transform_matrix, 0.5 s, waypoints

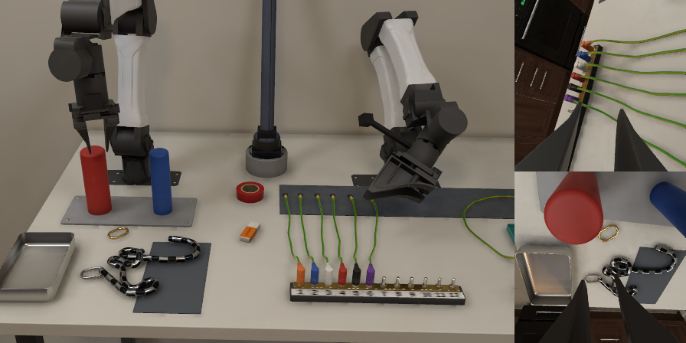R 254 -324 176, 23 8 -97, -33 95 0, 28. L 292 199 112, 68 -56 -48, -62 -9 -78, 36. Camera 1322 -1 710, -88 -1 -48, -2 100 1
right matrix: -0.918 -0.327 0.226 0.254 -0.317 0.945 0.080 -0.324 -0.240 0.002 -0.971 0.176; gripper: 0.028
left matrix: -0.392 -0.622 0.678 0.292 -0.825 -0.089 -0.559 0.199 0.408 -0.778 -0.478 0.112; gripper: 0.036

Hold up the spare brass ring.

right matrix: -0.742 -0.621 0.253 0.288 -0.592 0.783 0.187 -0.318 -0.315 -0.011 -0.949 0.165; gripper: 0.025
left matrix: -0.769 -0.399 0.500 0.317 -0.638 0.442 -0.630 0.112 0.030 -0.804 -0.594 0.112
